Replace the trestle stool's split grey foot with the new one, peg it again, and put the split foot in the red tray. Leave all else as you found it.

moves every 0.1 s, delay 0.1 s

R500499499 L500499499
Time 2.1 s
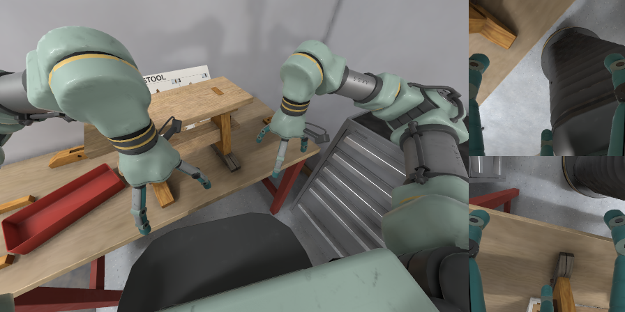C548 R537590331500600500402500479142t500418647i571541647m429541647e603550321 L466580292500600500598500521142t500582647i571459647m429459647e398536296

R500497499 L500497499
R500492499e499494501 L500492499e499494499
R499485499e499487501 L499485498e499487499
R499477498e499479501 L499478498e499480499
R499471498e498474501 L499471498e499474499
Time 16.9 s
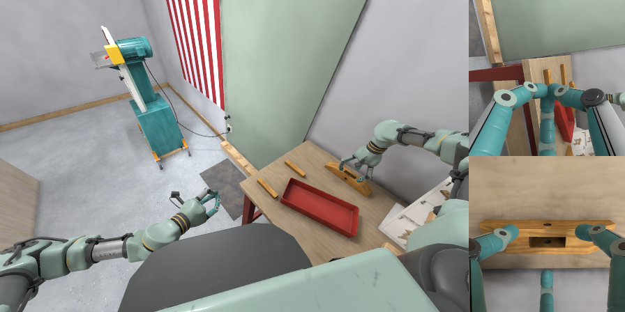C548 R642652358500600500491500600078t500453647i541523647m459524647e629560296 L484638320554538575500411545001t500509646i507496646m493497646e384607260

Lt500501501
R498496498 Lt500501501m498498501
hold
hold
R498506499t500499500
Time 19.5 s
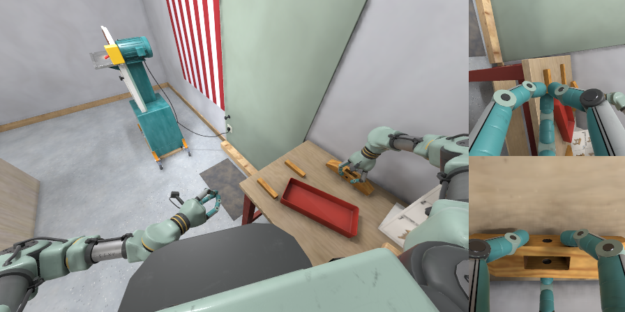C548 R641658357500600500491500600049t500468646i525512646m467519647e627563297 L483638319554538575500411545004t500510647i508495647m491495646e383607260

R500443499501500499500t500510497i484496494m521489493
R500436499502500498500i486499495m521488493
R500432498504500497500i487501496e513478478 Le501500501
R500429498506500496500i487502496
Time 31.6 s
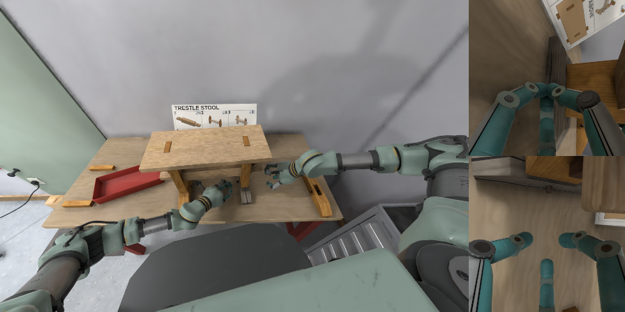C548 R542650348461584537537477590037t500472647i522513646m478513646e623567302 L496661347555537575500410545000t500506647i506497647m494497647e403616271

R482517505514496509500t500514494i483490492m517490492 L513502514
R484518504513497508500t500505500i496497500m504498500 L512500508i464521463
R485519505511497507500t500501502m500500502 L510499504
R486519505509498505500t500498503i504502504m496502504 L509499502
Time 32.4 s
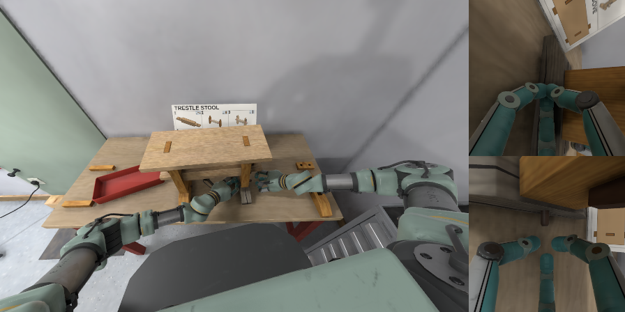C548 R531661353448568551536463586011t500484644i511506644m490506643e619586300 L503663352555538575500411545000t500505646i505497647m495497646e412617277

Rm493504504
hold
hold
hold
hold
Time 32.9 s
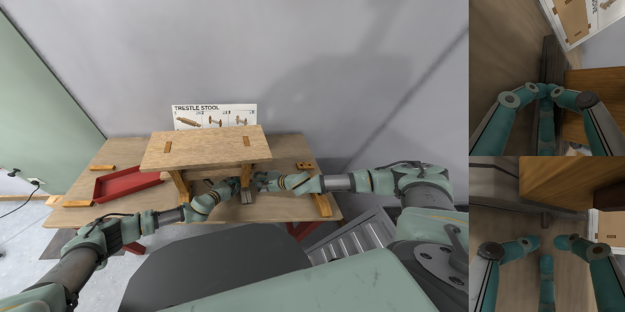C548 R531662354447568552536462586021t500481646i516509647m484509647e618586301 L503663352555538575501411545000t500505646i505497647m495497646e412617277

hold
R500499499
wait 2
R495500499 L498497494t500473480i467520468m532519469
R489501498t500501500 L493496489t500485489i479512483m520512484
R484502498 L488495482t500501498i498501497m501501497
R482502498i499499500m501499500 L483495479t500505500i504498500m496498500
R484501499 L481494477t500508501i507496500m493496501
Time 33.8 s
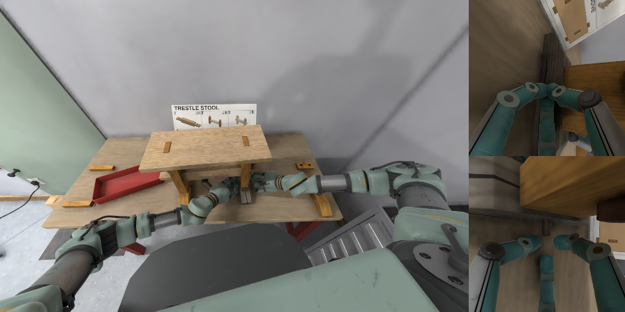C548 R527663354447568551536462586021t500482646i516509647m484509647e615589302 L500662348555538575500411545000t500508646i507496646m493496646e408617274

R487500498t500504500i496498500m504498500 L482492477t500505501i505497500m495497501
R492500498t500505500i495497500m505497500 L484491478t500507501i507496501m493496501
Rm504498500 L487490480t500503500i504498500m497498500
R498499499t500502499i496498498m504498498 L490489483t500506500i506496500m494497500
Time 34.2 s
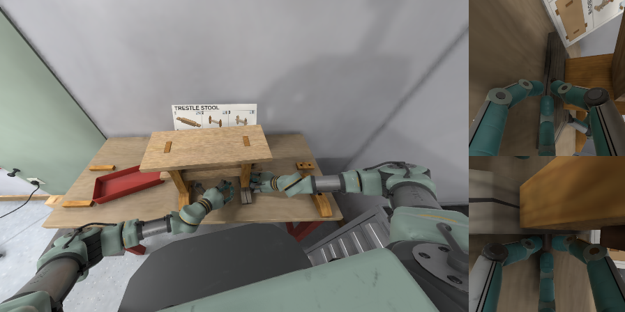C548 R524664353447568551536463586013t500485647i513508647m487507647e614590303 L495660342555538575500411545014t500515647i513493647m487493647e403617270

Rt500502499i496497497m503498498 L492488484t500503500i503498500m497498500
Rt500504499i494496497m504498498 L492488485t500506500i506497500m494496500
Rt500504499i495496498m503498499 L492488485t500503500i503498500m497498500
L492488485t500507500i506497500m494497500
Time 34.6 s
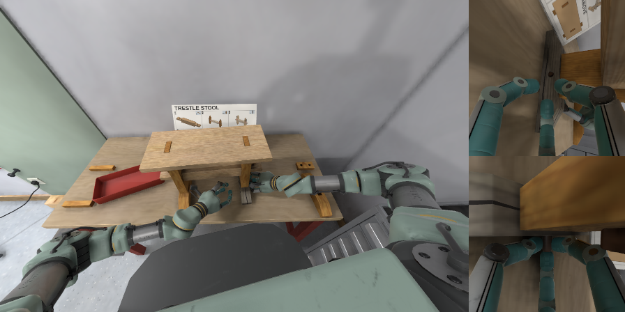C548 R523664354447568551536463586009t500486646i511508647m491505645e613591303 L492657337555538575500411545025t500520647i518490646m482490647e398616268

Ri496495498 L492488485t500503500i503498500m497498500
R502499499 L492488485500499500500t500507500i506497500m494497500
R505499500 L492488486t500503500i503498500m497498500
R508499500 L494488487501498501500t500506500i506497500m494497500
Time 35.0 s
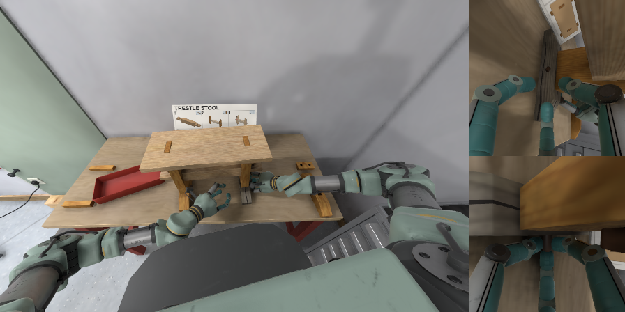C548 R524664354447568552535462586009t500486647i512508647m492505645e614590303 L489653332554538575500411545038t500527647i523487646m477487647e393614264

R510499500 L494488489503496502500t500503500i503498500m497498500
R511499500 L496488491504494502500t500506500i506497500m494497500
R512498500 L498488492505491503500t500503500i503498500m497498500
R513498500 L499488494506490504500t500506500i506497500m494497500
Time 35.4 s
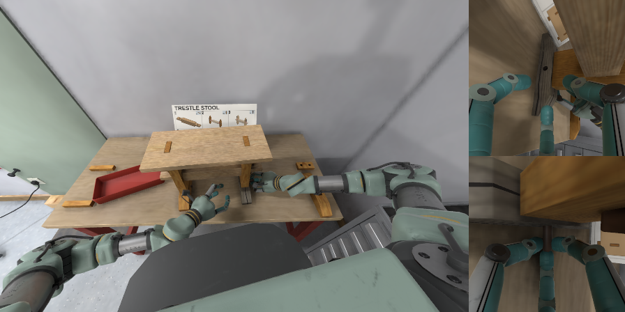C548 R528664354447568552536462586009t500486647i512507647m492505645e616589302 L488649329549536579500409542049t500533647i528484646m472484647e393616261

R512498500 L500488495506488504500t500503500i503498500m497498500
R510499501 L499488496506488504500t500507500i506496500m494497500
R508499501 L499488495506488504500t500503500i503498500m497498500
R505499500 L499488495507488505500t500507500i505497500m495497500e521519494
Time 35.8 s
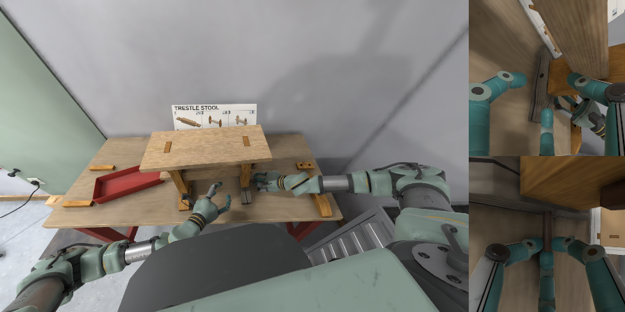C548 R531664355447568552536462586009t500486647i512507647m492505645e618588300 L487645328536533587499406535061t500539647i533481647m467481647e398622258

Rt500502499i497496498m501500500 L500488495507488505500t500503500i503498500m497498500
Rt500501500i499499500 L499488496507487505500t500507500i506497500m494496500
Rt500499500i501500500m499500500 L499488496507487504500t500503500i503498500m497498500
Rt500498500i502501500m498501500 L499489496506488504500t500506500i506497500m494497500
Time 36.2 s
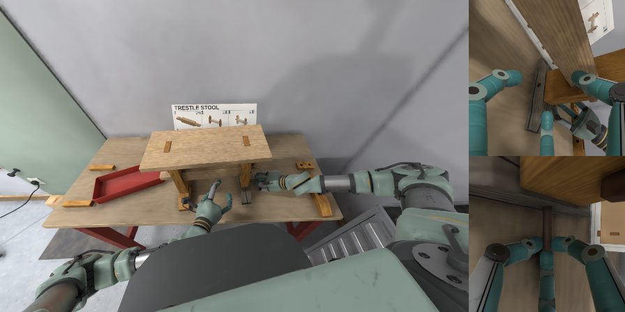C548 R532664355447568551536462586010t500486647i512508648m492505645e618587300 L487641327522527594500404528072t500544647i538478647m462478647e406628255

Rt500497500i503502500m496502500 L499489496506489504500t500503500i503498500m497498500
Rt500496500i504502500m495503500 L500490496505490503500t500505500i505497500m495497500
Rt500496500i504502500m494504501 L499492496505492503500i503498500m497498500
Ri503501499m495503501 L499494497503494502500
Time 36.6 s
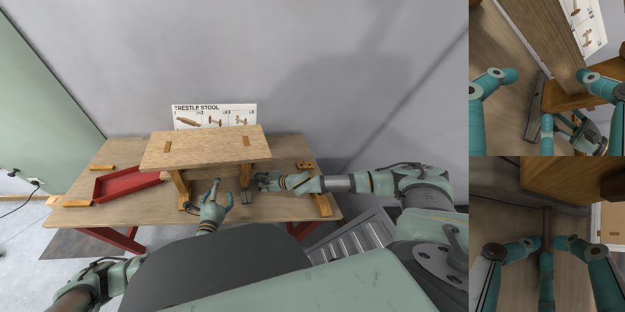C548 R532664355447568552536462586017t500482647i515510647m488507645e618587300 L486638326511523597501403523081t500548647i542476647m458476647e412632253

Rm496503501
hold
hold
hold
R501494495t500499499i501500500m498501500 L499499503t500502500i502499500m498499500
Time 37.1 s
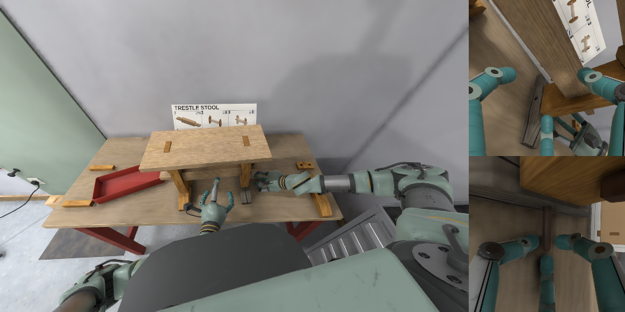C548 R532664355447568552536462586024t500480647i517510646m483510646e618587300 L486637326506521598501402521083t500550647i543475647m457475647e415634252

R504490492t500497499i502501500m497501500 L499499507t500504500i504498500m496498500
R507486488500500499500t500497500e508488497 L498499512t500505500i504497500m496497500
R507485486t500497500i503502500m497501500 L498499513i503498500m497498500
R506486484500499497500m498501500 L498498515t500504500i504498500m496498500
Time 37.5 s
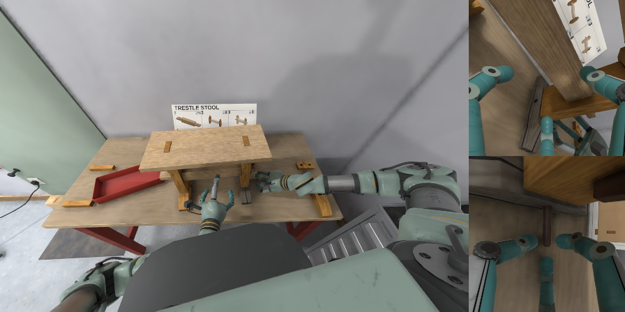C548 R533661352448568552535462586028t500478646i519511646m481511646e620586299 L486638329506521598502402521091t500554647i546473647m454473647e415634253

R504488484500499496500t500497500i503502500m497502500 L498499516
R501490484499498494500i502501500 L497499520i502499500m498499500
R498493484499498493500t500497500i503501500m497502500 L496499524t500500499i499500500m500500499
R497495485499498492500i502501500 L496498527t500499500i499500500m501500500
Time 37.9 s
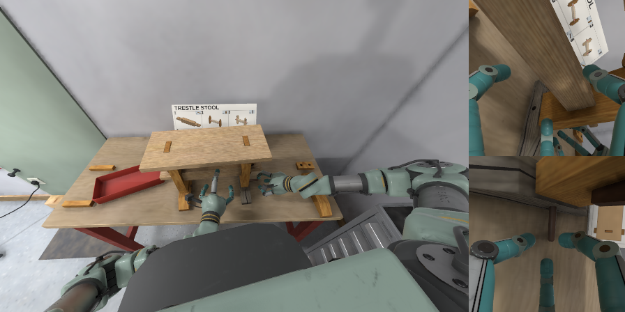C548 R535657347450571550532461586034t500475646i522513646m478513646e622582298 L485638335506521598501402521097t500557647i549472647m451472647e415632257

R496496484499498492500t500497500i502501500m498501500 L496498528
R496496485499498492500 L496498527t500495500i495503500m505503500e498488521
R495496484499497492500t500497500i502502500m498501500 L496498525t500497500i497502500m503502500
R495497484498497492500m498501500 L497498518t500495500i492505500m508505500
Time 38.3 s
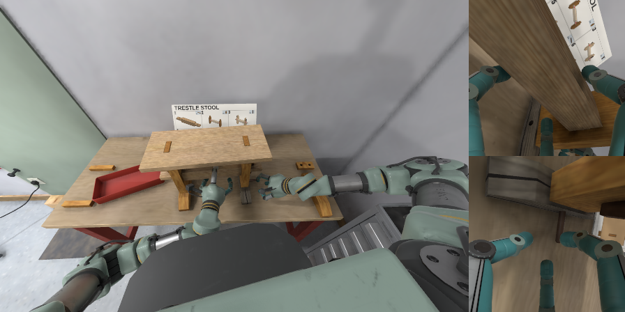C548 R534657342456575548527460587039t500472646i524514646m476514646e621581300 L484638344506521598501402521092t500554647i547473647m453473647e415629262

R495497484498497491500t500497500i503502500m497502500 L498499510t500485498i481511497m519511497
R496496484499498491500t500498500 L499499504t500497500i498501500m502501500
R496496484499498491500t500497500i503501500m497502500 L499498501t500495499i494503499m506503499
R495496485499498492500e488498513 Lt500497500i505499501m495498501
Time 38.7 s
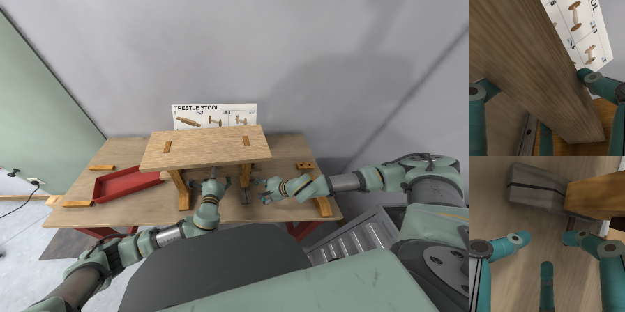C548 R533656337463581546519459589046t500469646i527516647m473516646e619581303 L484637348506521598501402521075t500549646i537477646m462477646e414627266

R494497486499497492500t500497500i503501500m497502500e487498514 L499498499t500499500i500502500m500501500
R493497488499498491500i502501500m498501500e485499516 Lt500490499i489508498m511508498
R492497489499498491500t500497500i503502500m497502500 Lt500480497i476515493m524515493
R490496491498498491500m498501500 L499498499t500469492i464522484m536522484
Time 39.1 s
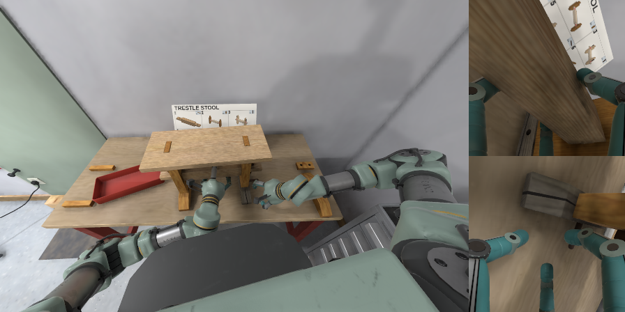C548 R531656333469585544513458590052t500466646i529517647m470517647e614581307 L484637348506521598501402521066t500548646i531479645m469479645e414627266

R488496492498498492500t500497500i503502500m497502500 Lt500468491i469521484m531521484
R487496493499497492500 L498496498500500499500t500474494i483517491m517517491
R486497493499497491500t500496500i503502500m497502500 L497494498500500498500t500481497i498512498m502512498
R486497494499498491500 L495492498500500497500t500487498i507508501m494508501
